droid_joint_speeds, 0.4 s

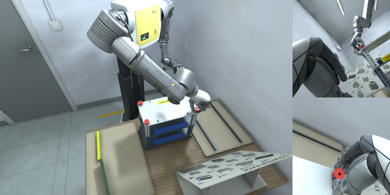R joints 98 62 -127 94 -41 12 145, 647 -195 274, -1 0 -100, 70 71 -1, 18, tips 16 32 134, 26 68 135, 7 66 135, -11 47 60. L joints -26 30 -44 123 28 21 -25, 369 80 163, 75 -52 -42, -34 24 -91, 19, tips 12 -8 134, 22 -42 120, 5 -43 116, -11 -41 115. Torso joints 931. Base. Camera 825 -733 871, -50 50 -71, 72 70 -2

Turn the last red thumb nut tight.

[0.07, -0.02, -0.09, 0.02, 0.00, -0.06, 0.11, 0.97, 0.000, 0.004, 0.000, 0.000, 0.000, 0.000, 0.000, 0.000, 0.000, 0.000, 0.000, 0.000, 0.00, 0.00, 0.00, 0.00, 0.00, 0.00, 0.00, 0.82, 0.000, 0.000, 0.000, 0.000, 0.000, 0.000, 0.000, 0.000, 0.000, 0.000, 0.000, 0.000, 0.001, 0.000, 0.000, 0.000]
